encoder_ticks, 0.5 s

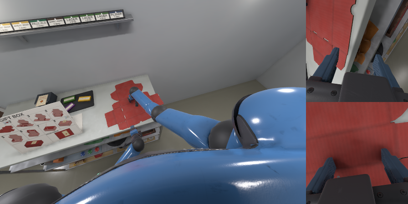R joints -20 38 39 -5 -58 13, 676 -14 19, 34 5 -94, 15 -99 0, 94. L joints -52 -19 111 -36 -73 -24, 364 53 42, 63 10 -77, -76 -12 -64, 70. Torso joints 814. Base. Head -17 58. Camera 96 -20 846, 51 -16 -85, -29 -96 0
1820,2481,2493,1997,1394,2195,94,1453,1828,3306,1640,1219,1777,70,814,0,0,2048,1854,2706

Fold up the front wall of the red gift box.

1813,2393,2650,2008,1276,2193,94,1455,1828,3306,1641,1219,1775,70,814,0,0,2048,1854,2706
